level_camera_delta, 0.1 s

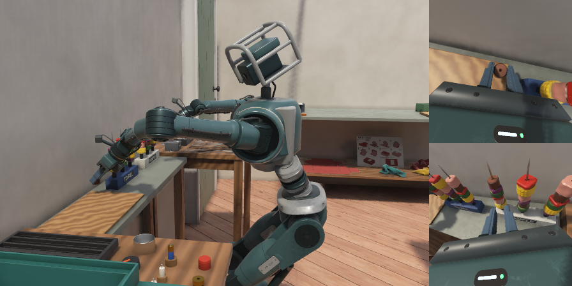R -255 314 1769, -84 50 -21, -24 1 97, 16. L -435 414 1338, -67 73 11, 17 0 99, 27. Base. Camera 1264, 0 21 98, 100 0 0

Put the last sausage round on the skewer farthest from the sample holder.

R500500500 L518454515500500500498 B500500500
